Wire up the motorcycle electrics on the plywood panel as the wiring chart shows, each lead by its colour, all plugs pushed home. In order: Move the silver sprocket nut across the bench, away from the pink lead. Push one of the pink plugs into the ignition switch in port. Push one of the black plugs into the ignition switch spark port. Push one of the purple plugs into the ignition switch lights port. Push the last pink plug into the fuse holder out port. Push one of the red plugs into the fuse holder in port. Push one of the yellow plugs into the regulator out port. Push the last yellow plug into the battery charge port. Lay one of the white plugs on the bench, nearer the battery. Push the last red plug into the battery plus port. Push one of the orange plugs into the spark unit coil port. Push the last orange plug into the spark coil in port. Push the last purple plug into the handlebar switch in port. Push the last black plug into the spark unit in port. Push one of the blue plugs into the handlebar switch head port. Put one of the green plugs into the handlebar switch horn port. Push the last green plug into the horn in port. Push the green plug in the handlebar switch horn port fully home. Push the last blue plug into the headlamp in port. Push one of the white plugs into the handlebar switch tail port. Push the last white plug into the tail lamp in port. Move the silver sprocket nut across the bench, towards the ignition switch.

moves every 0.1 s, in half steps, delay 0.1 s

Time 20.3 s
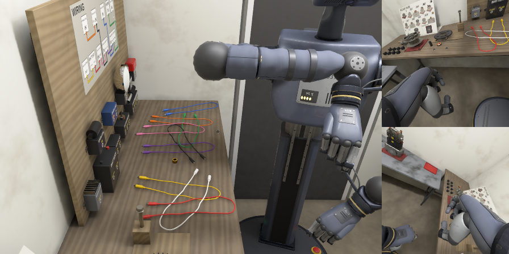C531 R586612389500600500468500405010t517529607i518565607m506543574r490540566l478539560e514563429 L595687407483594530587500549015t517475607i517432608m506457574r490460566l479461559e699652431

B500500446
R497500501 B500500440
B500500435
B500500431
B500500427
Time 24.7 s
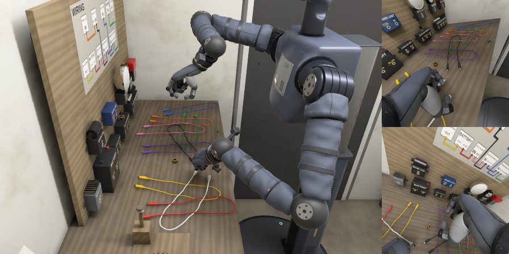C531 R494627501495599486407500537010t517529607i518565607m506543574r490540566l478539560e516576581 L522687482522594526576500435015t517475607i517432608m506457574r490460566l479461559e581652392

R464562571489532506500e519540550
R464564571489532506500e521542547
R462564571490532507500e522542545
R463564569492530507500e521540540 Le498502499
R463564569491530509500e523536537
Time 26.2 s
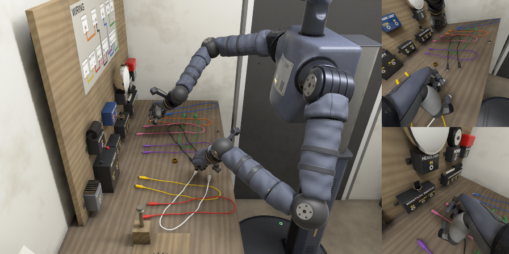C531 R458679553456589485468500595010t517529607i518565607m506543574r490540566l478539560e527606598 L522687482522594526576500435015t517475607i517432608m506457574r490460566l479461559e581652392

R473530512499516506500e496538474
R482520505500512504500e498530479
R490508502
hold
hold
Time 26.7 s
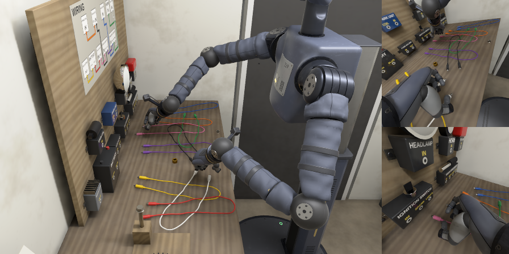C531 R451687557450586491482500598010t517529607i518565607m506543574r490540566l478539560e526614592 L522687482522594526576500435015t517475607i517432608m506457574r490460566l479461559e581652392

hold
hold
R488504503
R475514506500502500500
R473532507
R477548507500502500500
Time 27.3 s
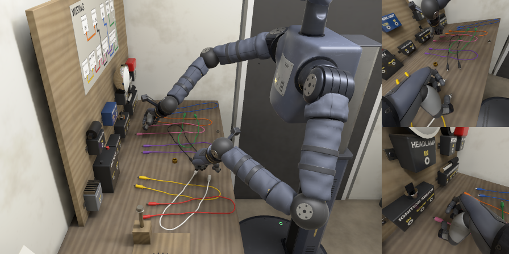C531 R449688558449586491483500598010t517529607i518565607m506543574r490540566l478539560e526615591 L522687482522594526576500435015t517475607i517432608m506457574r490460566l479461559e581652392

R487544505500502500500
R496530500
R500522500
R503518499
R502514501
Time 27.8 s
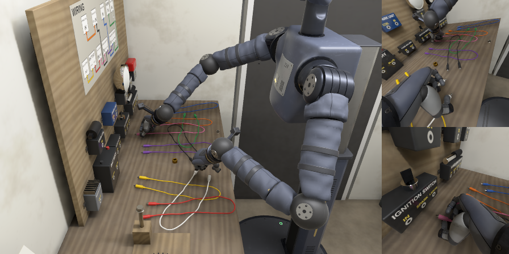C531 R445698559449586492484500599010t517529607i518565607m506543574r490540566l478539560e526621585 L522687482522594526576500435015t517475607i517432608m506457574r490460566l479461559e581652392

R500510500
R500506500
hold
hold
Rt500504500i500497500
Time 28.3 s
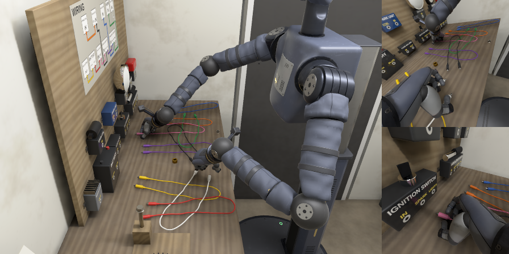C531 R445700559449586492484500599010t518529606i518565607m506543574r490540566l478539560e526622584 L523687482522594526576500435015t517475607i517432608m506457574r490460566l479461559e581652392

Rt500505500i500496500
Ri501496500
Ri500496500
Ri500496500
Rt499501501i500496501
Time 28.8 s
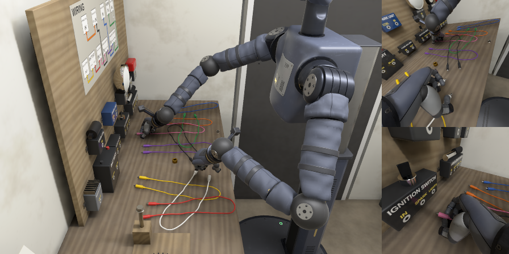C531 R445700559449586492484500599002t518534606i518560607m506543574r490540566l478539560e526622584 L522687482522594526576500435015t517475607i517432608m506457574r490460566l479461559e581652392

Rt500502500i500501500
Rt500503498i501497498m500500499r500500499l500500499
Rt500507496i501492496m500500497r500500497l501500497
Rt501510494i502488494
Rt500506497i501493497m500500497r500500497l501501497
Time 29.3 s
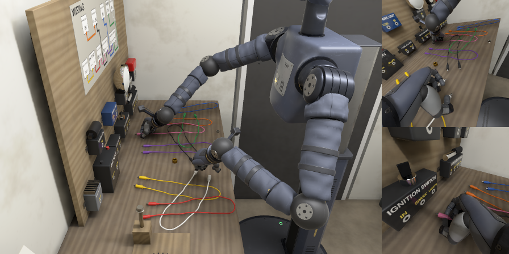C531 R445701559449586492484500599000t518536605i519557607m506544572r490540564l479539558e526622584 L522687482522594526576500435015t517475607i517432608m506457574r490460566l479461559e581652392

Rt500508496i501492496m500500497r500500497
Rt500504498i501495498m500500497r500500497l500500498
Rm500500497r500500497l500500498
R500500500i501496498m500500497l500500498
R500494500m500500497r500501497l500501498
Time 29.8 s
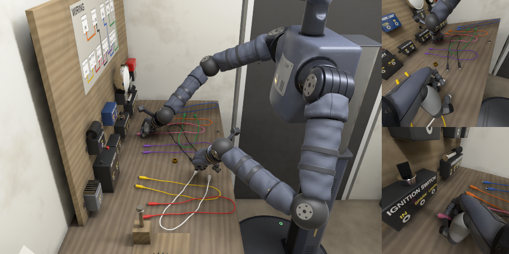C531 R445701559449586492484500599000t518535605i519557607m506544567r490540560l479540554e526622584 L522687482522594526576500435015t517475607i517432608m506457574r490460566l479461559e581652392

R500488500m500500497l500501498e496488505
R498482499m500500497l500501498
R500478500m500501498r500501499
R500472500
R500470500
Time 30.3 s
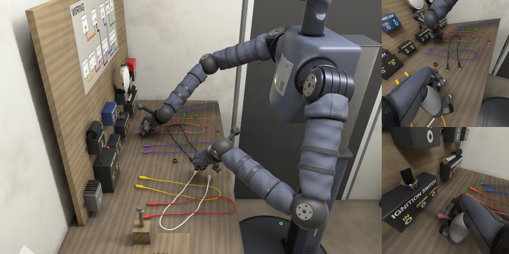C531 R445696559449586492484500599000t518535605i519557607m506544563r490541557l478541551e525619586 L522687482522594526576500435015t517475607i517432608m506457574r490460566l479461559e581652392

R500482500r499501499l500501499
hold
hold
R512476499498502499500
R527452494494504499500
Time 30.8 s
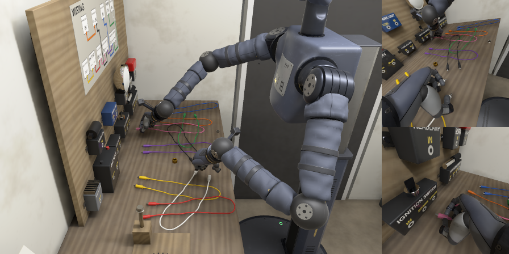C531 R446693559450586492484500599000t518535605i519557607m506545563r490542556l478542551e526617589 L522687482522594526576500435015t517475607i517432608m506457574r490460566l479461559e581652392

R540434483487506499500i500495498r500501500e509466539
R549432469482510496500t501506497i501494497e513478534
R532464453474516495500t501507497i502493497e508510506
R506508443470518493500t501508496i502492496e504538477
R479534453476514496500t501507497i501493497e497546462
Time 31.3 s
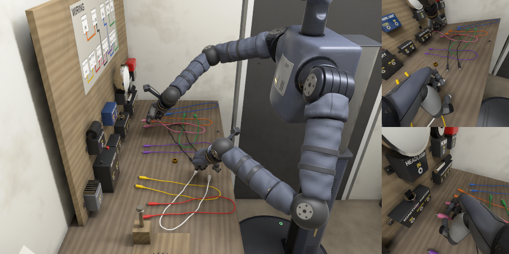C531 R455680550450585482494518598000t518535606i520557607m506545563r490543556l478542550e528617592 L523687482522594526576500435015t517475607i517432608m506457574r490460566l479461559e581652392

R462542472484508497500t501508496i501492496
R460536486492504499500t501510495i501491495
R468526494t501511494i501490494
R479518497
R487510501t501512494i501489494
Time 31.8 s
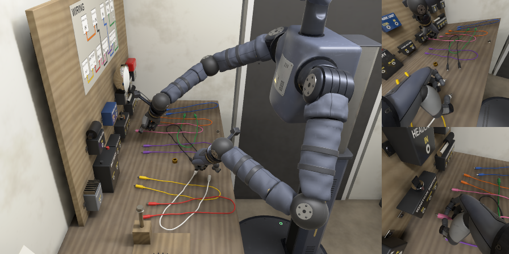C531 R446689544451584476501528596000t518536606i519557607m506545563r490543556l478542550e525622583 L522687482522594526576500435015t517475607i517432608m506457574r490460566l479461559e581652392

R491504500t501508496i501492496
Rt501505498i501495498m500501499
hold
hold
hold
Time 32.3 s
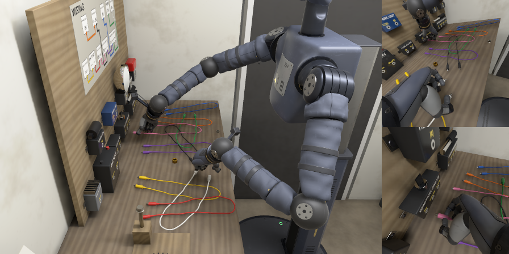C531 R445690544451584476500528596001t518535606i519557608m506546562r490543556l478542550e525623582 L522687482522594526576500435015t517475607i517432608m506457574r490460566l479461559e581652392

hold
R493500501501502498500
R484502502500502496500
R480502500499502493500
R481502498501504494500
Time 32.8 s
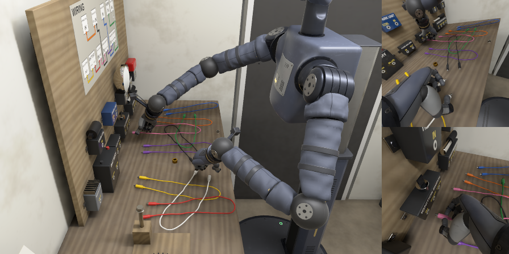C531 R443690544452585477502527596001t518535606i519557608m506546562r490543556l478542550e524622580 L522687482522594526576500435015t517475607i517432608m506457574r490460566l479461559e581652392

R483500499
R487500501
R490498502
R494498499
R494500499
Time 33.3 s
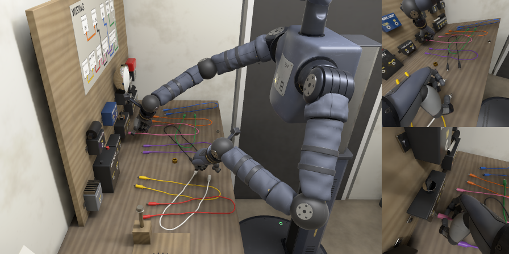C531 R439690544454586478504527596001t518535606i519557608m506546562r490543556l478542550e522622575 L522687482522594526576500435015t517475607i517432608m506457574r490460566l479461559e581652392

R494500499
R496500500
R496500500
R496500500t500506497i501493496
R496500500t501507497
